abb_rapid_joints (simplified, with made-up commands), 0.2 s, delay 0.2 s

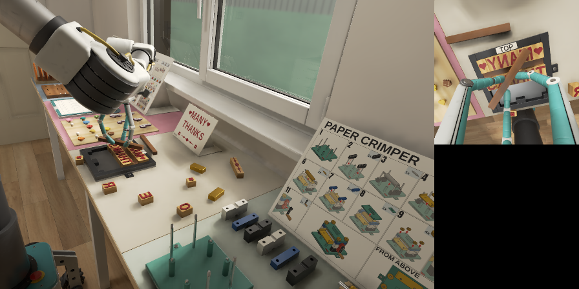R joints 43 27 -68 96 -128 90 16, 410 -8 63, -3 4 -100, -72 -70 -1, 29, tips 0 -10 201, 22 14 200, -22 14 200. Torso joints 478. Base. Camera 140 -860 495, 56 70 -44, 80 -59 9
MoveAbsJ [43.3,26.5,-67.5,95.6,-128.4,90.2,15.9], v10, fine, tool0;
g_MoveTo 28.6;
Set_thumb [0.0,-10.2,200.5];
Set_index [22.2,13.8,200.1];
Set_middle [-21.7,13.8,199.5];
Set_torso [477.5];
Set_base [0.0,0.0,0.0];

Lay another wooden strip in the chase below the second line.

MoveAbsJ [31.9,30.8,-61.2,108.1,-135.6,92.6,59.1], v300, fine, tool0;
g_MoveTo 13.7;
Set_thumb [0.0,2.6,196.4];
Set_index [18.6,5.5,198.3];
Set_middle [-17.0,5.5,197.3];
Set_base [0.0,-0.1,0.0];
